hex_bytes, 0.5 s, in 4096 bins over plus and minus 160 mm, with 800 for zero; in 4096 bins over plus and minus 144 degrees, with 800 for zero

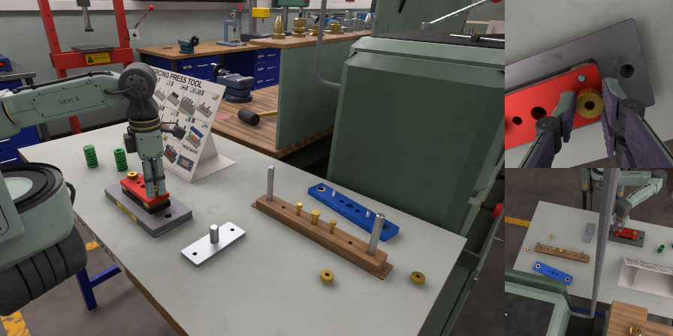R -226 396 644, 0 100 0, 44 0 -90, 23. Base. Camera 485, 1 47 88, 100 -2 0

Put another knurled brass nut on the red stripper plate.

7F87FB801801800803AE2800800800
